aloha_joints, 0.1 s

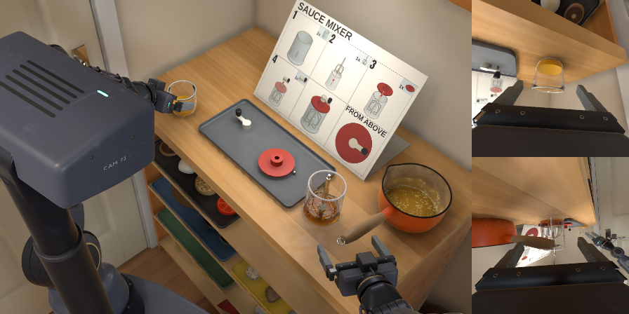R joints 59 26 27 130 86 40 -165, 438 -222 87, 68 63 -37, -68 74 0, 110. L joints 12 31 -13 101 -55 -10 31, 610 374 80, 77 2 -64, -3 100 0, 110. Torso joints 527. Base. Camera -186 -328 1065, 55 34 -76, 53 -85 0
[0.210, 0.549, -0.220, 1.763, -0.955, -0.177, 0.542, 1.00, 1.034, 0.461, 0.478, 2.265, 1.500, 0.692, -2.878, 1.00, 0.527, 0.000, 0.000, 0.000]

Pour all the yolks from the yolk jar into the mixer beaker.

[0.204, 0.591, -0.226, 1.726, -0.940, -0.181, 0.539, 1.00, 1.034, 0.461, 0.478, 2.264, 1.500, 0.692, -2.878, 1.00, 0.527, 0.000, 0.000, -0.001]
